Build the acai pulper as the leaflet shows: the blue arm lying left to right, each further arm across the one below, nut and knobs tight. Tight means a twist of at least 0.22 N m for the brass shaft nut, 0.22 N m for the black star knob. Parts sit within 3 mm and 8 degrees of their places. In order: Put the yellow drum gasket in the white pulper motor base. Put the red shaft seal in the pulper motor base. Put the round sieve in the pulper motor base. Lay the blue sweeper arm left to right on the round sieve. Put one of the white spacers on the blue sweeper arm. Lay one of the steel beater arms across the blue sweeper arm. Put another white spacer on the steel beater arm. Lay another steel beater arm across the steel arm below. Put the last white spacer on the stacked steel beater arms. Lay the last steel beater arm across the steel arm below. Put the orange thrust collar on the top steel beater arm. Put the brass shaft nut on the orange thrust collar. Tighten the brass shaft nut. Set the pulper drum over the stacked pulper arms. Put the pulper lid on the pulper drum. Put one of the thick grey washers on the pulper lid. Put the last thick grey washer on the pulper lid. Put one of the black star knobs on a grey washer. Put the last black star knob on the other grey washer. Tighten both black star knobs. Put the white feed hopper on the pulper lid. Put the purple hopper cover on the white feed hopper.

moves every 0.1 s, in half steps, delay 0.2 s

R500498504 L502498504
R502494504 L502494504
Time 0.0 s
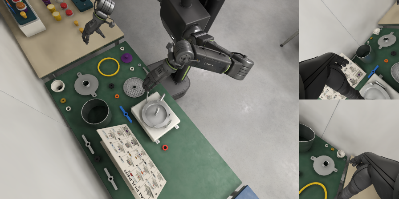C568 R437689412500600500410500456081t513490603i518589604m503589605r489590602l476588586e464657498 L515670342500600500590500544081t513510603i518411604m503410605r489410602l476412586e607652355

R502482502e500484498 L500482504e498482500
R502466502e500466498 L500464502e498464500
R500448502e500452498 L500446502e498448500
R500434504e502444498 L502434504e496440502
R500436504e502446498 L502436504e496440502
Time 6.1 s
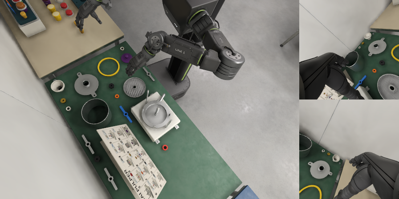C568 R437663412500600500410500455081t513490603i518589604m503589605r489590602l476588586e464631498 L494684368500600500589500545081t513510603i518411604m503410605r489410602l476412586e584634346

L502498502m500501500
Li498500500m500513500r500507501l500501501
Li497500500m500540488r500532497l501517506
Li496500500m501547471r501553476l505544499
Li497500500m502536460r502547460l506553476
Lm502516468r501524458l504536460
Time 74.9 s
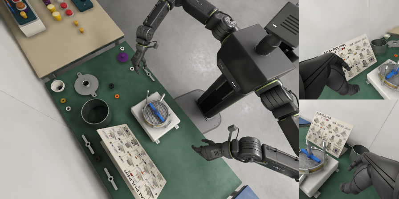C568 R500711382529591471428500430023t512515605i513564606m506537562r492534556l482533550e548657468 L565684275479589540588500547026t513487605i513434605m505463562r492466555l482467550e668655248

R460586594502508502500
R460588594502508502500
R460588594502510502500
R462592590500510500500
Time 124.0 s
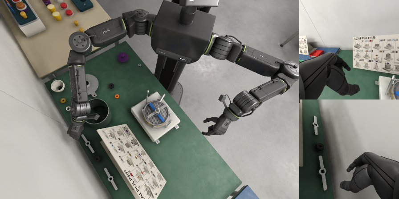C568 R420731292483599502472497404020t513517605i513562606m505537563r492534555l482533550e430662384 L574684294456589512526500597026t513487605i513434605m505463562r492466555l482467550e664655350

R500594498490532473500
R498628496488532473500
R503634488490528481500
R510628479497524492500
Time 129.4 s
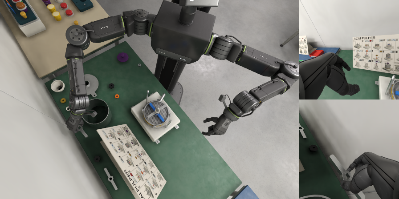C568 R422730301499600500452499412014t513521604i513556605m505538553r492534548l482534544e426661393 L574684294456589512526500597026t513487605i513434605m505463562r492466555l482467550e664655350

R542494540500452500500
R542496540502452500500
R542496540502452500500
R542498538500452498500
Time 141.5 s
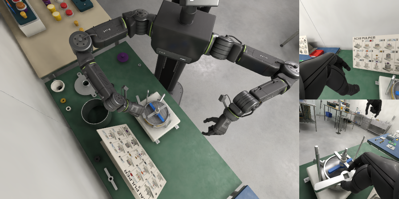C568 R504716327517591537591500458013t513521604i514556605m506538553r492536547l482535543e435658377 L574684293456589512526500597026t513487605i513434605m505463562r492466555l482467550e664655350

R589478504500468498500
R558500503500478500500t503517496
R530506503
hold
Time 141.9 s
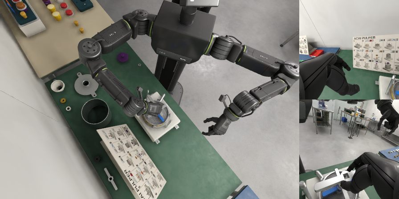C568 R524707326507591540598500483013t513521604i514556605m506538553r492536547l482535543e448654363 L574684293456589512526500597026t513487605i513434605m505463562r492466555l482467550e664655350

R500500504
hold
hold
hold
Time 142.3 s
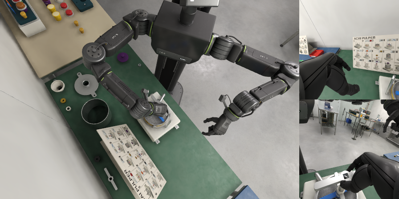C568 R526708326505591541599500486013t514521604i514556605m506538553r492536547l482535543e450655362 L574684294456589512526500597026t513487605i513434605m505463562r492466555l482467550e664655350

hold
R496498502
hold
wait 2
R498510502500496500500
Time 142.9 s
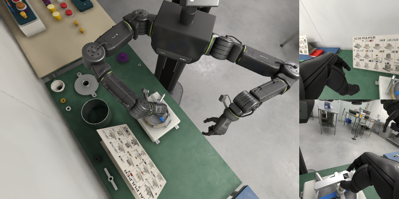C568 R526708326506591540599500486013t514521604i514556605m506538553r492536547l482535543e449655362 L574684294456589512526500597026t513487605i513434605m505463562r492466555l482467550e664655350

R498524502
R498538502500496500500
R498544502
R498550502
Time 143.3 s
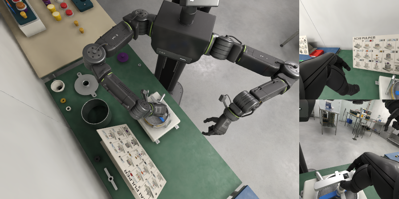C568 R526711326505591541599500487013t514521604i514556605m506538553r492536547l482535543e450657361 L574684293456589512526500597026t513487605i513434605m505463562r492466555l482467550e664655350

R498550504e507524493
R498548504
R496542504t502518495i501484495
R496534504
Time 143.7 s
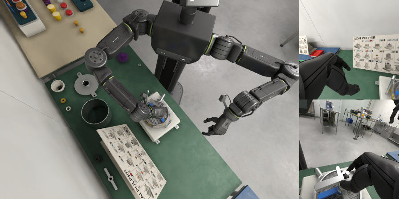C568 R526720326505591541599500488013t513521604i514556605m506538553r492536547l482535543e451662360 L574684293456589512526500597026t513487605i513434605m505463562r492466555l482467550e664655350

R496526504
R498516504
hold
hold
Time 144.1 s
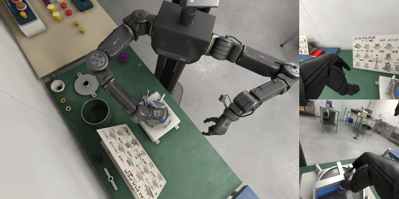C568 R526725326505591541599500488013t513522604i512557605m506538553r492536547l482535543e451665360 L574684293456589512526500597026t513487605i513434605m505463562r492466555l482467550e664655350

hold
Rt501508498i501491498
Rt501500500i500499500
Rt500499500i500501500
Rt500499500i500502500
Rt500498500i500502500
R498500502t500497500i500502500
Rt500495500i500504500m500499503r500500502l500500501
Rm500500505r500499503l501499505
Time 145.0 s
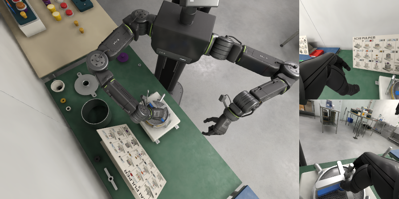C568 R526726326505591541599500488016t513520605i512559605m506538553r492536547l482535543e451665360 L574684294456589512526500597026t513487605i513434605m505463562r492466555l482467550e664655350

Rm500500505r500498504
Rt500499500m500500505r500499505l500499502
Rm500499504r500500503l500500501
Rm500499504r500501503l500500501
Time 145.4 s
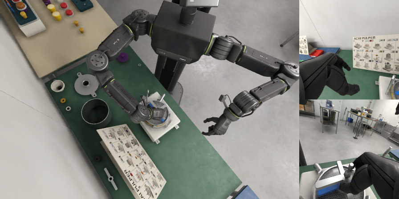C568 R526726326505591541599500488023t513515604i512563605m506537558r492534551l482533547e451665360 L574684294456589512526500597026t513487605i513434605m505463562r492466555l482467550e664655350

R498486502498504500500r500500502
R498462502498510500500l500500501
R498430504498520500500l500500501e481452516
R498398504500530500500r500500501l500500501e470430529
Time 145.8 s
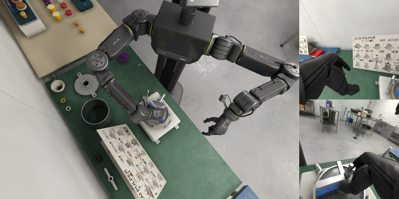C568 R526725326505591540599501487022t513515604i512564605m506536562r492534554l482533548e450664360 L574684293456589512526500597026t513487605i513434605m505463562r492466555l482467550e664655350

R496376504500538502500e469414537
R494364505500542502500e472408543
R478368506498544502500
R452378506498544502500
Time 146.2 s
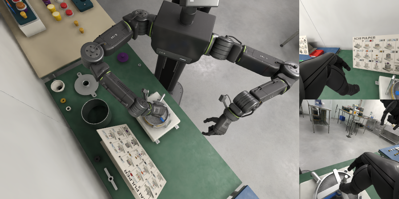C568 R525708326511592538595501469022t513515604i512564605m506536562r492534555l482533549e445650366 L574684294456589512526500597026t513487605i513434605m505463562r492466555l482467550e664655350

R419408509500544502500
R389448512500544502500e437476600
R369488514500544502500e435502604
R361514515500544502500e439516606
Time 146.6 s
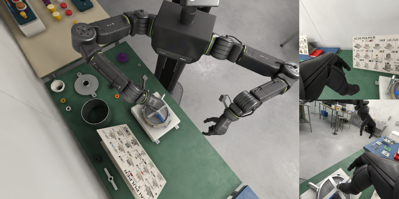C568 R517689327519592533584502445022t513515604i512564605m506536562r492534555l482533549e437640380 L574684294456589512526500597026t513487605i513434605m505463562r492466555l482467550e664655350

R359528517500542502500e445524607
R359534517500542502500
R361534517498542504500
R361536515500544504500
